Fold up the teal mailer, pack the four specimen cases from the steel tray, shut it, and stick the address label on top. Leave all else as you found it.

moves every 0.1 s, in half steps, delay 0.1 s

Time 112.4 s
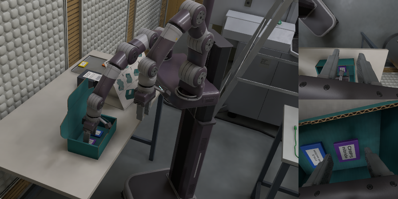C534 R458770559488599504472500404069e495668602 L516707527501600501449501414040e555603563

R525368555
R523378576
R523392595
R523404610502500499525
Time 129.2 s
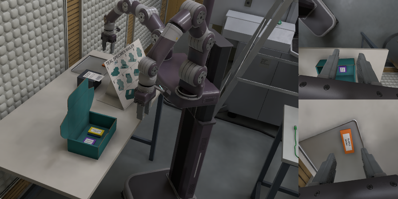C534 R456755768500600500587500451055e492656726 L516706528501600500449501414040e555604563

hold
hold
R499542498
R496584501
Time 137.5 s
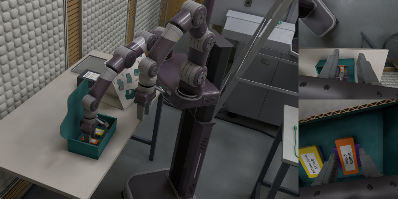C534 R458778559500600500472500404047e491679604 L517706527501600500449501414040e555603563

hold
hold
hold
R501498504
R500498507
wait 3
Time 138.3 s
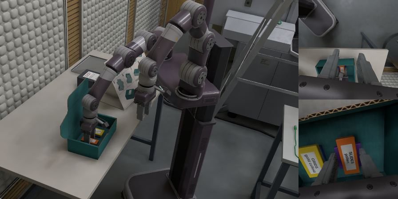C534 R458778560500600500472500404047e491678604 L517706527501600500449501414040e555603563

R506452498
R511406498
R515370497
R521358505502496499500
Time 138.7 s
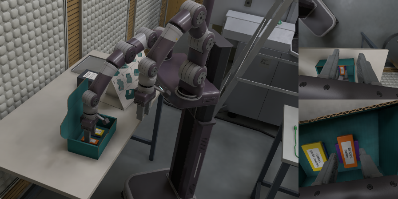C534 R459769559500600500472500404047e492669604 L516706527501600501449501414040e555603563

R522356529502474499500
R523368559502450499497
R526392596502428499500
R527414622502418499497
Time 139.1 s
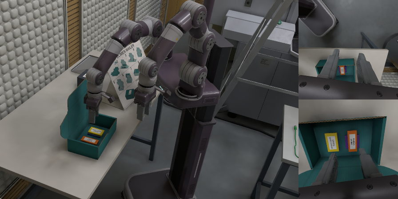C534 R463741564499600499490499401044e496643611 L517707527501600501449501414040e555603563

R527424634503414498500
R527428636503412498500
R526430635503412498500
R527430636503412498500
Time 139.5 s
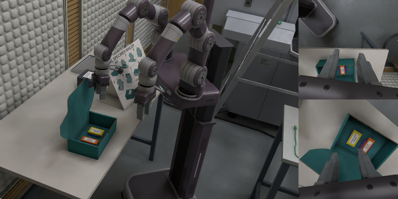C534 R467727586499600499540499408041e503621628 L517706527501600501449501414040e555604563

R529430635503412501500
R527434626503416501500
R518458584504446499500
R509482535503478498500
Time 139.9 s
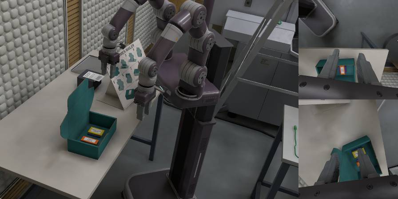C534 R472711616499600499590500456041e514607648 L517706527501600501449501414040e555604563

R502498506
hold
hold
B501506493
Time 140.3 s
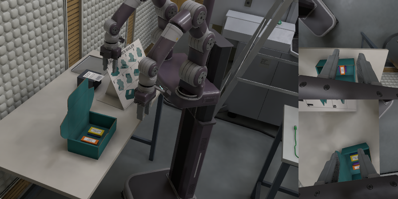C534 R473709620500600500593500464041e516606651 L517706527501600500449501414040e555604563

B502516481
B504529466
B506540453
B508549442
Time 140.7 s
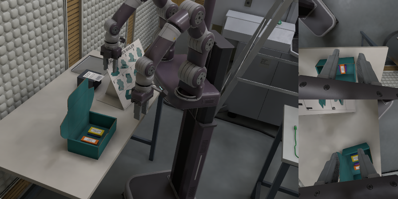C534 R474709621500600499591499460041e518606647 L513706526501600500445500416040e553604558

R501498492 B510556433
B512562427
B513566422
B512565422
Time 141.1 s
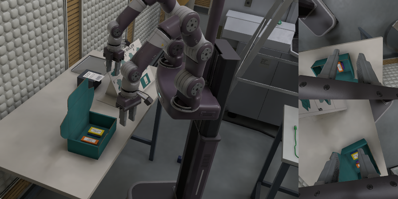C534 R478709614500600500582500443041e526606634 L498706514501600500430501428040e543604539

B512563423
B511560428
B510555435
B508546445
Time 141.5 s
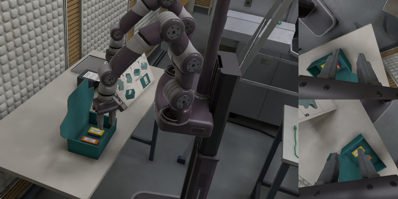C534 R480709607500600500568500427041e531606616 L478706505501600500416501445040e527604520

B506537456
B504525470
B502513484
hold
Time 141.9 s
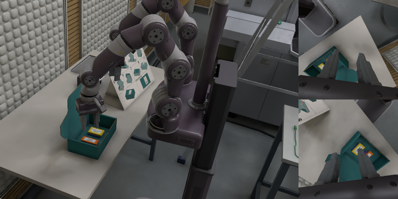C534 R480709603501600500558500418041e533606605 L464707502501600500410501457040e516603511

hold
hold
hold
hold
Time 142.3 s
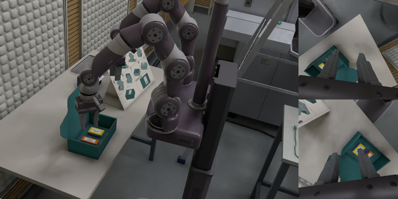C534 R481709604500600500557500418041e533606605 L464706503501600500409501457040e516603510

hold
hold
hold
R494502504497494501500 L496500509502504501500
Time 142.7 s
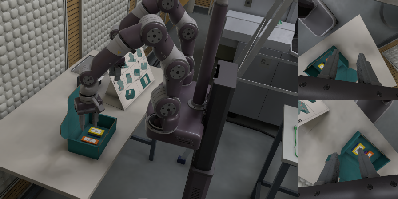C534 R480709603500600500557500418041e533606605 L464707502501600500410501457040e515604510

R449520514491460507500 L459516544506528500500
R397540526484424513500 L416532583512554503500
R366554535481408514500 L391544605516568502500
R368554536481412514500 L385546611520570504500
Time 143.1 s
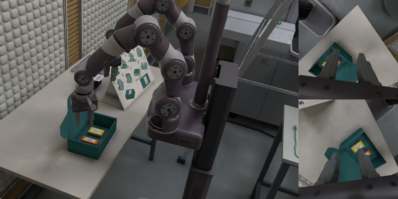C534 R471713606497600494577498436041e524610607 L456709510501600504403502475040e507607511

R418536523489444513500 L389544611520566504500
R471512508 L401538603517558505500
L444522564511536504500
R510494497499500502500
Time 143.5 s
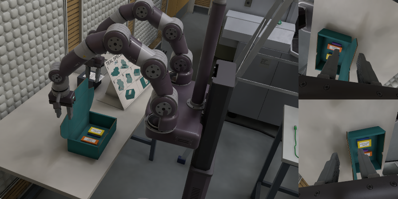C534 R452721611496599483596499472041e509620613 L435718530505599513401503517040e486619518

R504496500
L500498500
hold
hold
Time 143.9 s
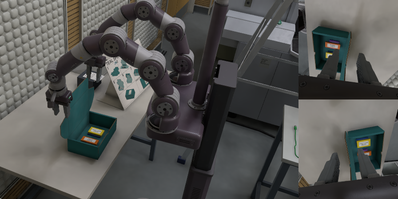C534 R453720610495598483596500473041e510620613 L431720536505599516404500528040e483622519

R500500500 L500498500
L502496501
hold
hold
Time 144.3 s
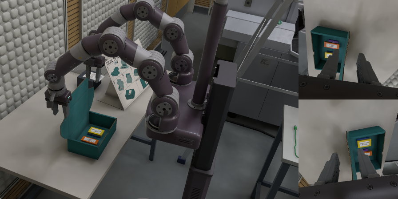C534 R452721610495598483596500473041e509621613 L430720536505599516404500527040e483622519

hold
R500526500 L502528501
R500554500 L501556498
R500570500 L501570496
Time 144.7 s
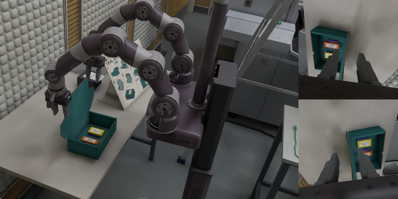C534 R452721610495598483596500473041e508621613 L430720536505599516404500527040e482623520

R500562500 L501564496
R503538499 L503538497
R504512500 L504512500
hold
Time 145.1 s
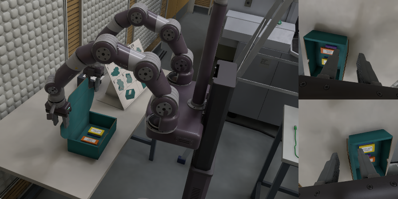C534 R451735610495598483596500473041e503628614 L430735536505598516404501527040e477630520

R504498501500500500467 L504496500500500500469
R502498501
hold
hold
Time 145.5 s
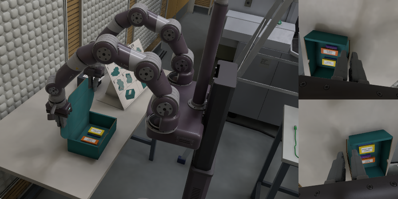C534 R452735610495598483596500473006e503628614 L430735535505598516404500527008e477630520

hold
hold
hold
hold
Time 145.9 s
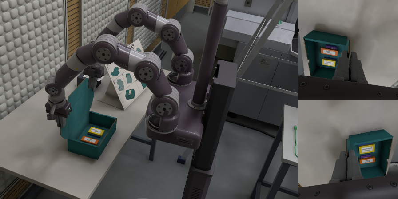C534 R452735610495598483596500473007e503628614 L430735535505598516404500527008e477630520

R504498500 L504498500
L506498500
hold
hold
hold
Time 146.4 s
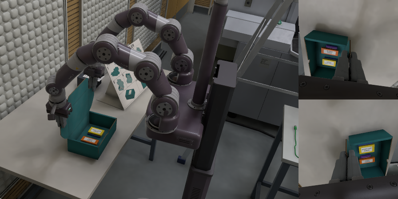C534 R452735610495598483596500473007e503628614 L431735535505598516404500527008e478629520

R507498498500522500500 L504498500499478502500
R510498497500546500500 L510498497499454502500
R521498491502570501500 L522496498500430500500
R529496486502586501500 L535496499500414500500
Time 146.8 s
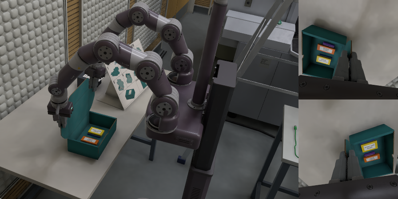C534 R453735610492598484588500453007e505627613 L431735535501599517400500506008e479628519

R530496478500594500500 L539498505502404501497
R528498472500598500500 L539498509502402501500
R521498468500598500500 L535498516500404500500
R518500466500598500500 L531498519500404500505
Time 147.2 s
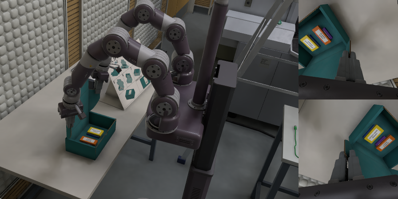C534 R459735605484599493540500408009e509622608 L439735536489598514418500443003e486622521

R512498464500598500500 L528498526500400500500
R504498463499598502500 L526498532501400498500
R499498465500596500500 L521498534501406498500
R495498468500588500500 L513498531500414500500
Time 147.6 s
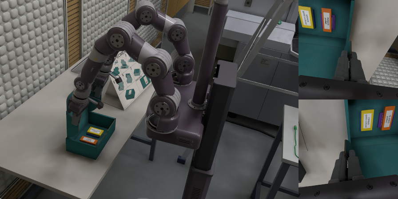C534 R461735597483598505472500404008e510621600 L444735542483598504474500404007e490619527

R495498479500562500500 L506498522500440500500
R498498488499534502500 L504498512500466500500
L503498503502484501500
hold
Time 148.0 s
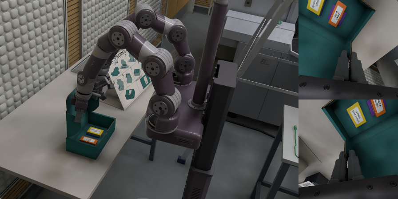C534 R459735593486598511440500420008e509623595 L445735546483598498509500400008e491620532

L503498497500498500500
hold
R503498503499500497540 L501498496499500497540
R504498510496490494540 L497498490500512494540
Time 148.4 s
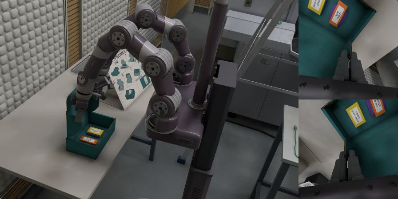C534 R459735593486598510440500420008e510623595 L446734546483598499510500400008e491619532

R506496517491478490540 L494496483501526487540
R506496522490470487513 L493496480500534483516
R506490524491470486500 L495490481500534483500
R505454526495482491500 L492450488500524489500
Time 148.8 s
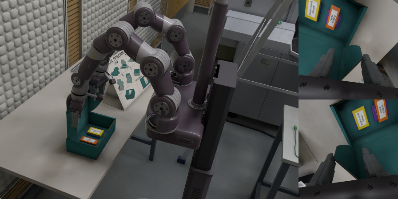C534 R460734596492600503454499411060e508622599 L444734543492600501491500400060e488620530

R505418532497496497500 L494406500499514497460
R511418558494512500500 L503384520499510502460
R511446582488528497500 L511388543499510502460
R475486578483538495500 L509400564500508500500
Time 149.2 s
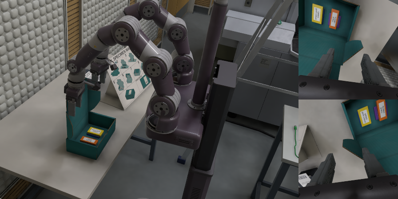C534 R461721606495600499453496412060e514616605 L443716544494600502480501402060e494613527

R436522558480542496512 L497414578499508497500
R435564522482538497500 L471446590499510497470
R457586494488530497500 L454480589500510500500
R483562484494518500500 L467508560
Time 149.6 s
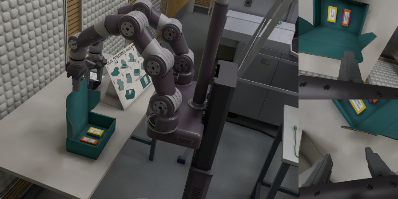C534 R451728615496599486431488428072e506623614 L440702561495600501473500404000e499610531

R497524490 L491522522
L506524502501500498500
L510520497
L517514494499500497500
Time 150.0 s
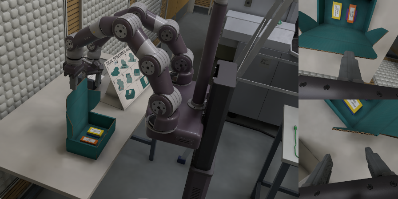C534 R450733613495599485428486432072e502628615 L438706566496600501471500404000e494614536

L530510490499500497500
L544512487500500496500
L549518485500500496500
L545528485498500495500
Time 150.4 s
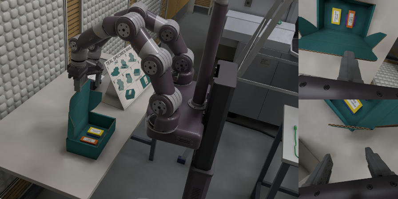C534 R450734613495599485428486432072e502628615 L444707564497600501471500404000e496612535

L539540488
L534558490
L527572491
L524570493
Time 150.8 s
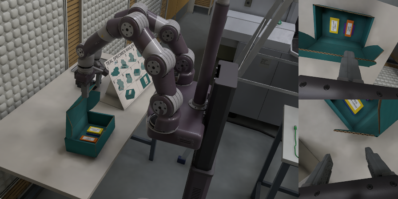C534 R450734613495599485428486432072e502628615 L452714562499600500471500404000e499612535

L524566493
R505496498 L519560495
L510548497500498500500
L503530499
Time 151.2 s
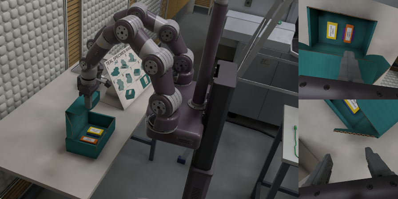C534 R449734613495599485428486432072e502628615 L455726561500600500471500404000e495616537

L501506498500500500500
L503452493
L507406481
L496400451500496500500
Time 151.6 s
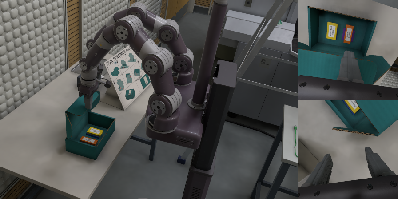C534 R449734613495599485428486432072e502628615 L455723560500600500471500404000e495616537

L473424422503492499500
L451458401506480496500
L439486394507468492540
L429504397507460492540
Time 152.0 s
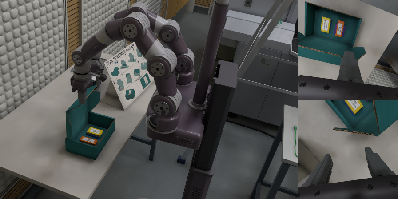C534 R450733613495599485428486432072e502628615 L449710544501600504481504402000e500609527

L421516411509458495540
L415540449509458495535
L416566488509462495500
L440594517508470497500
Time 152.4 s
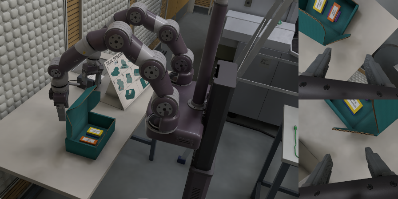C534 R450733613495599485428486432072e502628615 L432716530505599511511511401072e487616518

L470604527504478500500
L492570520502488501500
L501526509
hold
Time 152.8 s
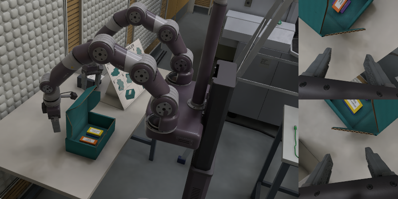C534 R449734613495599485428486432072e502628615 L425733534505599515524513404072e475630519

hold
R491498468 L509498527
R482500437 L516500556
R479500427 L521498566
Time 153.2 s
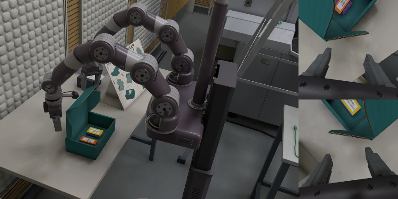C534 R448733609495599485428486432072e502628613 L427733538505599515524513404072e475630520

R483498433 L522498563
R491496447 L521498551
R497498458 L521498540
R498498467 L518498531
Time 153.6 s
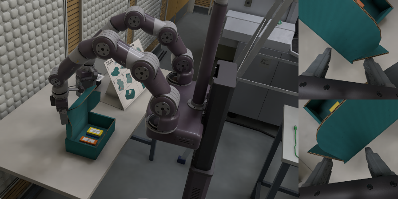C534 R445734596496599485427487432072e500629606 L430733550504599515523513404072e477629528

R502500468 L519498527
R514502475 L525500514
R528504483 L534504501
R540510486 L542508491
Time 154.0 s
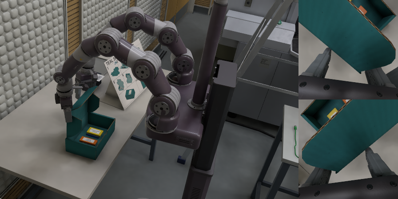C534 R446734591496599485428487432072e500629602 L434734553504599515523513404072e479628530

R547516484 L549514489
R550524483 L550524488
R549532485 L548534487
R543540489 L544542487
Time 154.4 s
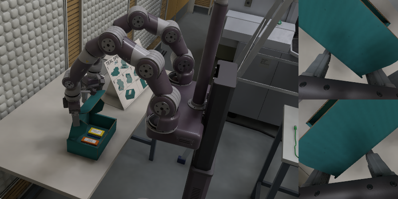C534 R455738588495599485428486432073e503627601 L444738551504599515523513404072e482625530

R540546492 L539544488
R535548499 L530546484
R530548505 L523548479
R526548510 L515546478
